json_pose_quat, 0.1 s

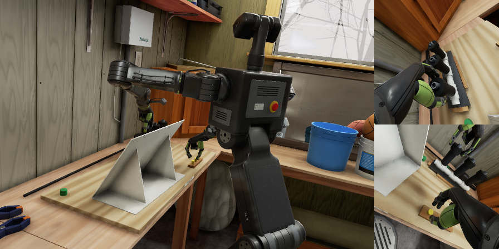R 309 25 72, 0 0 -100, 83 56 0, 25, tips 15 27 125, 24 67 125, 6 67 125, -10 40 66, -21 39 60. L 498 207 172, 0 2 -100, -75 66 1, 57, tips 15 -11 125, 24 -83 126, 6 -83 126, -10 -41 65, -21 -39 59. Base. Camera -830 901 584, 79 -56 -24, -55 -83 12
{"right": {"position": [0.309, 0.025, 0.072], "rotation": [0.001, 0.471, 0.882, -0.001], "gripper": 0.025, "thumb": [0.015, 0.027, 0.125], "index": [0.024, 0.067, 0.125], "middle": [0.006, 0.067, 0.125], "ring": [-0.010, 0.040, 0.066], "little": [-0.021, 0.039, 0.060]}, "left": {"position": [0.498, 0.207, 0.172], "rotation": [0.002, -0.412, 0.911, 0.008], "gripper": 0.057, "thumb": [0.015, -0.011, 0.125], "index": [0.024, -0.083, 0.126], "middle": [0.006, -0.083, 0.126], "ring": [-0.010, -0.041, 0.065], "little": [-0.021, -0.039, 0.059]}, "base": [0.000, 0.000, 0.000]}

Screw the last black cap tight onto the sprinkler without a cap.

{"right": {"index": [0.023, 0.067, 0.126]}, "left": {"position": [0.499, 0.207, 0.172], "rotation": [0.000, -0.535, 0.845, 0.008]}}
